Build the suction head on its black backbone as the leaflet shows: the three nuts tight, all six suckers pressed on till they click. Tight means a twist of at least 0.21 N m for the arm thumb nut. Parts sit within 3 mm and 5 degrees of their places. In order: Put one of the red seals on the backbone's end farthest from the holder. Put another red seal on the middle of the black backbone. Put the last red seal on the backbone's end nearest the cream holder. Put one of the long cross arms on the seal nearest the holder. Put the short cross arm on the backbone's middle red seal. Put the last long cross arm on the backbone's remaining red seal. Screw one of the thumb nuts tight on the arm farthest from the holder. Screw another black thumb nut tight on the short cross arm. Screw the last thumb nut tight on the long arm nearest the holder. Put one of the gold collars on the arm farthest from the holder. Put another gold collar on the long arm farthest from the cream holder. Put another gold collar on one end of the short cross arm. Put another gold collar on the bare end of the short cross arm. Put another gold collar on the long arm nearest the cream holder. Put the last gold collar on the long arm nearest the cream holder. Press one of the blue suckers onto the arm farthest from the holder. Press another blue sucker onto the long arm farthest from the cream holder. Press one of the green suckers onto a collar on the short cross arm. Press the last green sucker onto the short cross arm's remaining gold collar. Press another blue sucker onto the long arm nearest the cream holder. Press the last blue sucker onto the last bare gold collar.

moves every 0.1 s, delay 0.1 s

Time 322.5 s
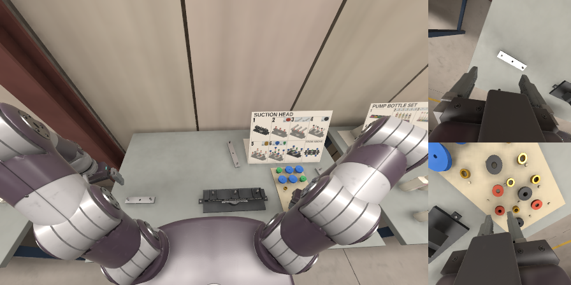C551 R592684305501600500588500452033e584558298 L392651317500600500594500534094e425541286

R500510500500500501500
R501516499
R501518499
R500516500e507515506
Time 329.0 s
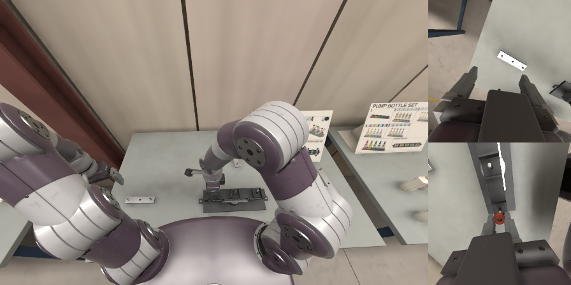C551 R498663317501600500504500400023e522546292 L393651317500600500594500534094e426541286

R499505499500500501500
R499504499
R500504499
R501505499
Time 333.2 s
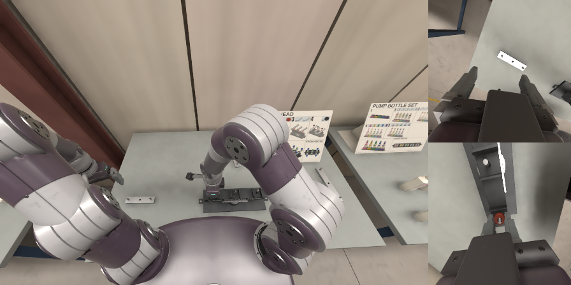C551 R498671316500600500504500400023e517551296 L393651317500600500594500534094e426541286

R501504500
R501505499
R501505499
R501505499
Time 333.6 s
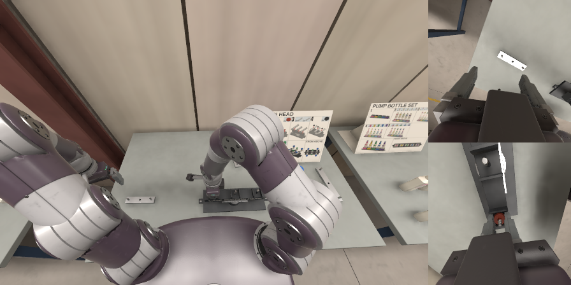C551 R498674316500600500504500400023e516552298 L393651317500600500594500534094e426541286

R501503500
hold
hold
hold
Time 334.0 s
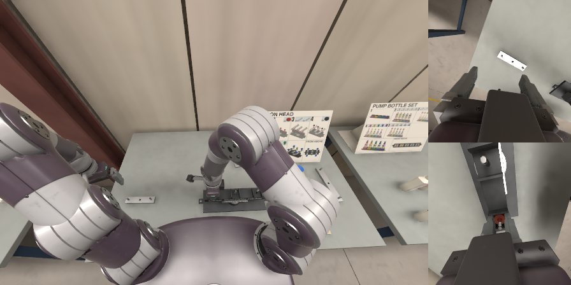C551 R498675317500600500504500400023e516553298 L393651317500600500594500534094e426541286

R501499499500500500514
R501499499500500500509
hold
hold
R501496499
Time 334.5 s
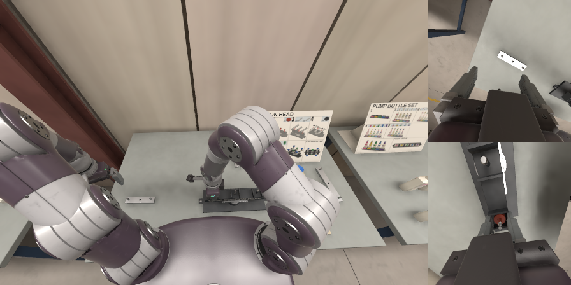C551 R498675316500600500504500400032e516553298 L393651317500600500594500534094e426541286

R501491499
R501481499
R502469499
R512468501
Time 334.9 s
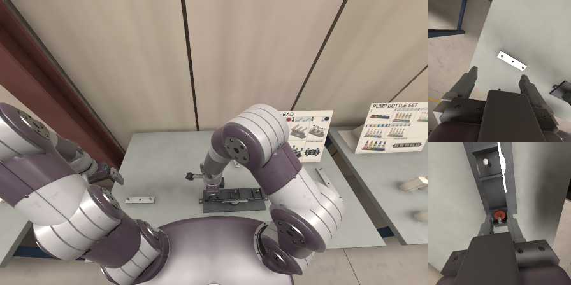C551 R498667316500600500504500400032e520547294 L393651317501600500594500534094e426541285

R527479504
R540491506499499500500
R548498508499498499500
R552501508500498499500
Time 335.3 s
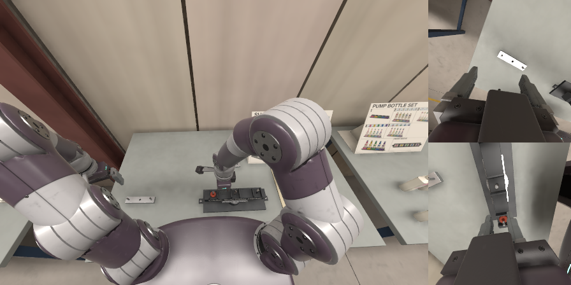C551 R513661320499600500506500400032e531543292 L393651317501600500594500534094e425541286

R553502508
R553503507500499499500
R553503507500498499500
R552504506
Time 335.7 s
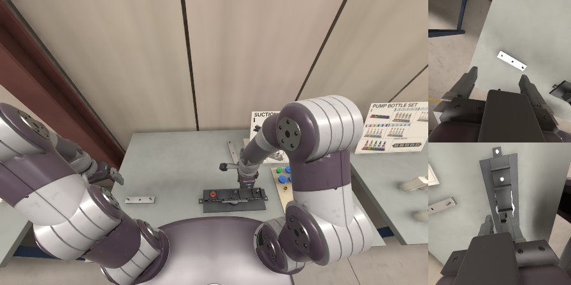C551 R535663323499600500508500400032e542543294 L393651317501600500594499534094e425541286

R552506503500499498500
R551510500500499498500
R550513496500498498500
R550516492
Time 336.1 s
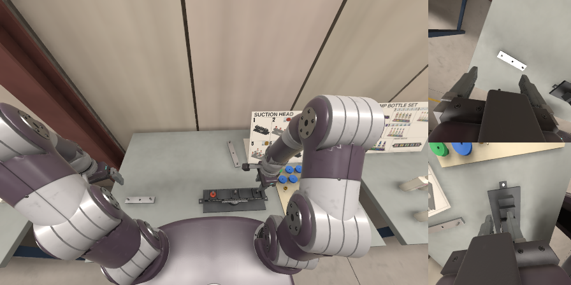C551 R556667324499600500510500401032e553545298 L393651317501600500594500534094e425541286

R549518489500499499500
R549518488501499499500
R549518488
R548519488500498498500
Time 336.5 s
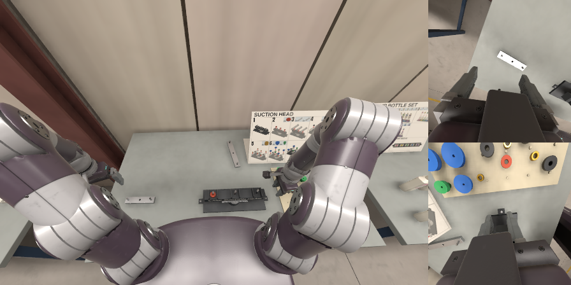C551 R577674320499600500512501401032e567551301 L393651317501600500594500534094e425541286

R548519489
R545519489500499499500
R540519490500499499500
R529517492
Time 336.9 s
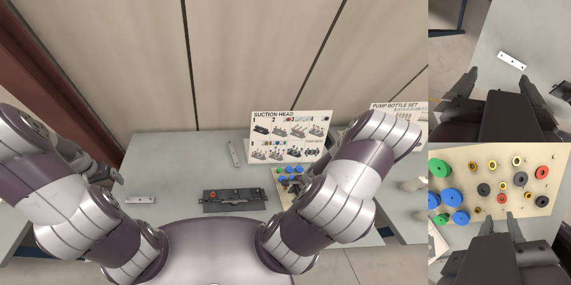C551 R597684316499600500514501401032e582559301 L392651317500600500594500534094e425541286

R515514495
R505510498
hold
hold
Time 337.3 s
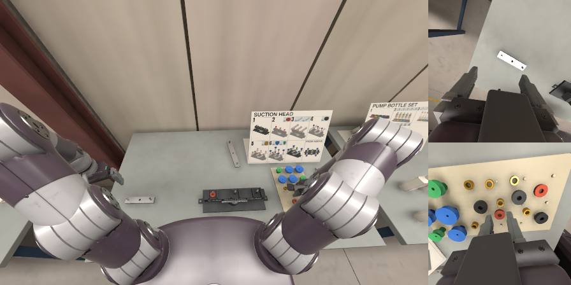C551 R599687316500600500514500401032e586563302 L392651317500600500594500534094e425541286

hold
hold
R499505499
R498511499
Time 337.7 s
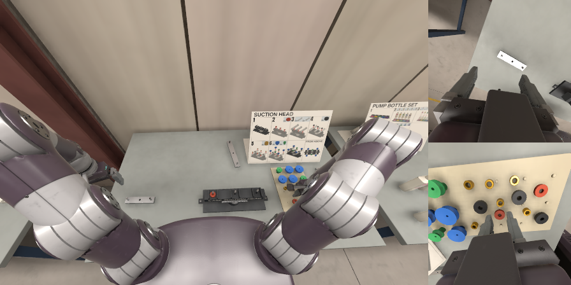C551 R599689316500600500514500401032e587564303 L392651317500600500594500534094e425541286

R499513499
R500511499
R500507499
R500502499500500500500
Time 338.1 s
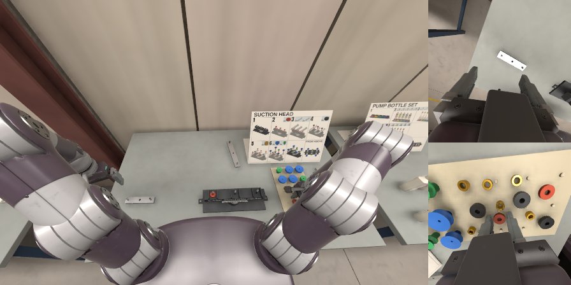C551 R599693315500600500514500401032e588568304 L392651317500600500594500534094e425541286

hold
R499499499500500500485
hold
hold
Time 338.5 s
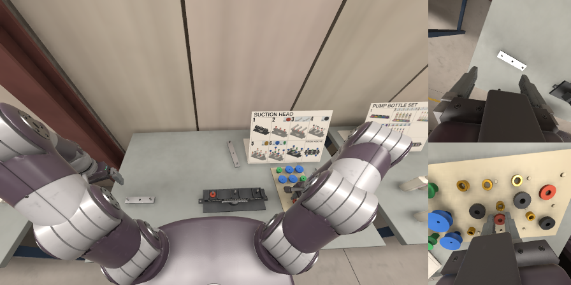C551 R599693315500600500514500401024e588568304 L392651317500600500594500534094e425541286

hold
hold
R500499499500500500490
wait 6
R499493500
R498486500
R490479502
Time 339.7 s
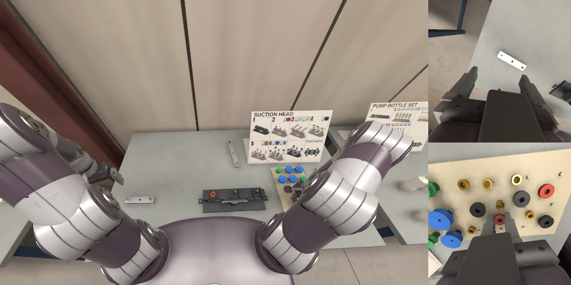C551 R599690316500600500514500401024e587565303 L392651317500600500594500534094e425541285

R480475503
R467475507500501500500
R457478509500502500500
R453479510500502501500
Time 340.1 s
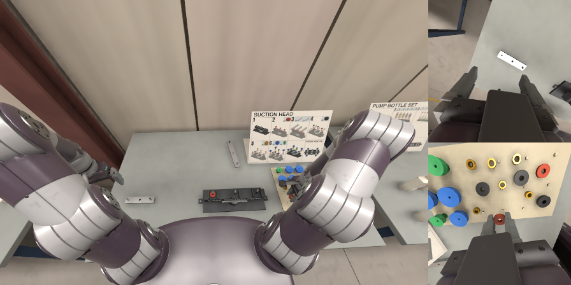C551 R583679319502600500512500401024e574556303 L392651317500600500594500534094e425541286

R452479510
R452479510500502501500
R452479510
R452480509500502502500
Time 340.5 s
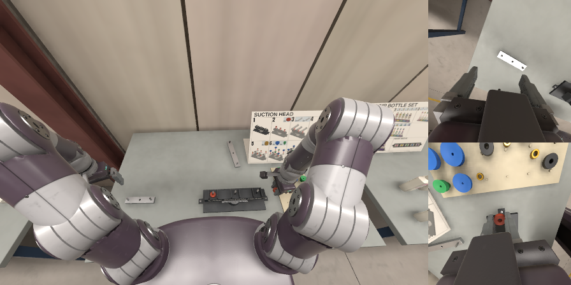C551 R565671323502600500510500401024e558548301 L393651317500600500594500534094e425541286

R452480509
R452482504500502502500
R452485499
R451489492500502501500
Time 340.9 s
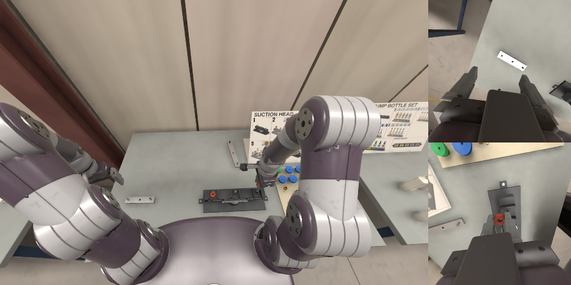C551 R545664324501600500508500400024e546543295 L393651317500600500594500534094e425541286

R452492487
R455495484500502502500
R461497484
R475502489
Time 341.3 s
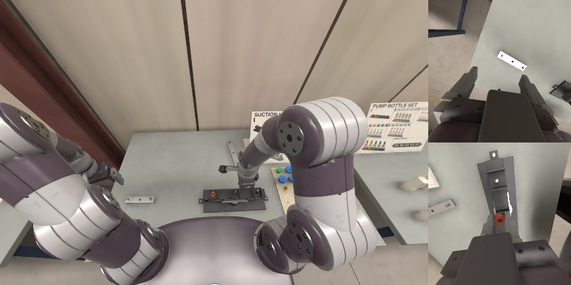C551 R526661319501600501505501400024e537542290 L393651317500600500594500534094e426541286

R489507495
hold
hold
hold
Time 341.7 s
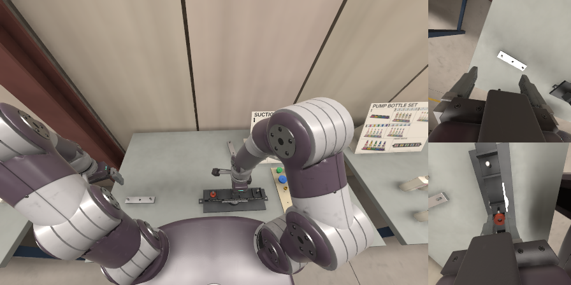C551 R523663317500600500505500400024e535543291 L393651317500600500594500534094e425541285

hold
R500500499
R501502500500501500500
R502503500
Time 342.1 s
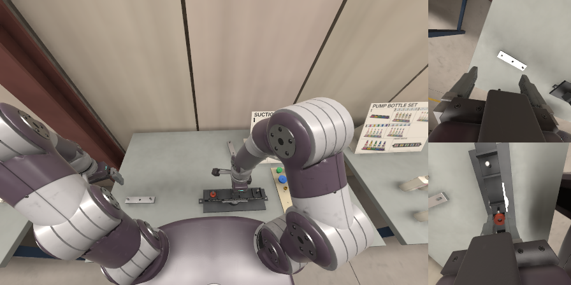C551 R523664318500600500505500400024e535543292 L393651317500600500594500534094e425541286

R502504500
R501505500
R501505500
R501504499
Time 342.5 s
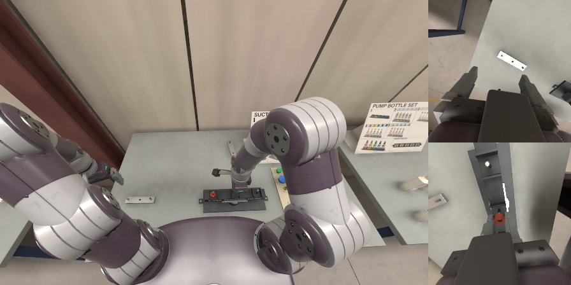C551 R523666318500600500504500400024e534544294 L393651317500600500594500534094e425541286

R501504499
R501505500
R501505500
R500505499
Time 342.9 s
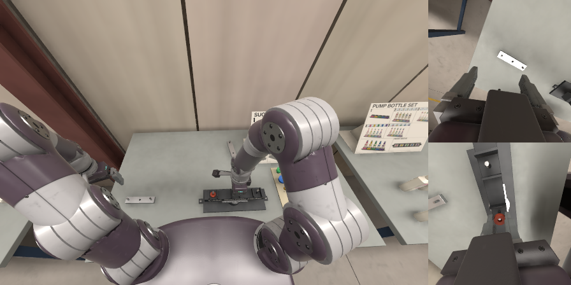C551 R523668318500600500504500400024e533546296 L393651317500600500594500534094e425541286

R500504499
R501505499
R501505499
R500505499
